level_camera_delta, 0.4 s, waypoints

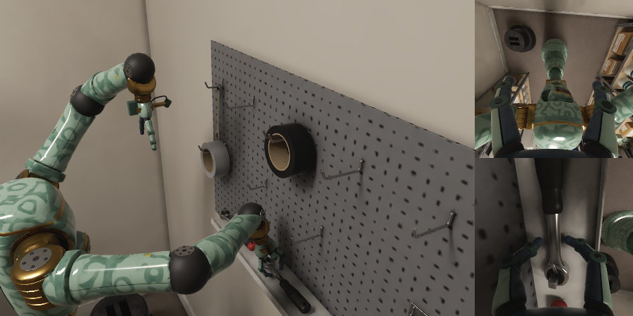R 100 715 727, 37 92 -10, -84 29 -45, 23, tips 0 -17 96, 0 16 97. L -216 398 841, 0 100 0, 48 0 -88, 83, tips 0 50 96, 0 -49 97. Camera 1896, 0 47 88, 100 0 0

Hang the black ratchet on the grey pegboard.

R503513502500500500501t500500500i500501500 L499500500500500500500
